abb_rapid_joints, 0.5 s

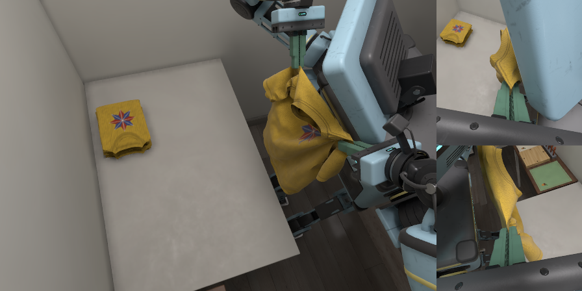R joints 124 55 -34 122 136 -90 7, 274 -164 535, 7 71 -71, 99 -10 -1, 2. L joints 137 44 -51 123 130 -77 14, 267 69 536, 7 -70 -71, -100 -9 -1, 3. Torso joints 435. Base. Camera 646 233 1053, -21 -40 -89, -95 30 8
T_ROB_R: MoveAbsJ [123.5,54.8,-34.3,122.3,136.0,-89.7,6.9], vmax, fine, tool0;
T_ROB_R: g_MoveTo 2.4;
T_ROB_L: MoveAbsJ [137.0,44.0,-50.7,123.4,129.9,-77.1,14.0], vmax, fine, tool0;
T_ROB_L: g_MoveTo 3.0;
Set_torso [434.5];
Set_base [0.0,0.0,0.0];

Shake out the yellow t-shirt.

T_ROB_R: MoveAbsJ [122.0,55.7,-34.0,123.9,135.7,-88.9,6.4], vmax, fine, tool0;
T_ROB_R: g_MoveTo 0.0;
T_ROB_L: MoveAbsJ [136.0,44.6,-50.8,125.0,129.2,-76.3,14.1], vmax, fine, tool0;
T_ROB_L: g_MoveTo 5.2;
Set_base [-0.2,0.0,0.0];
